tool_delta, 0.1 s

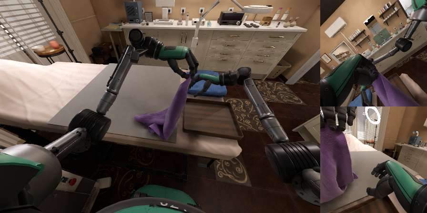R 165 365 448, -60 79 -14, -59 -32 74, 43, tips 15 18 124, 21 76 126, 4 76 125, -12 77 121, -28 79 109. L 106 220 356, 55 82 -14, -80 57 20, 0, tips 18 -42 123, 21 -57 125, 4 -55 124, -12 -52 122, -28 -54 109. Base. Head 10 42. Camera 1328, -1 73 68, 100 2 0

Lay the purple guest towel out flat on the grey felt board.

R507518517504492486501t501499500i500500500m500500500r500501500l500500500 L500500500t499490496i499508497m500502499r500500500l500500500 B500500500
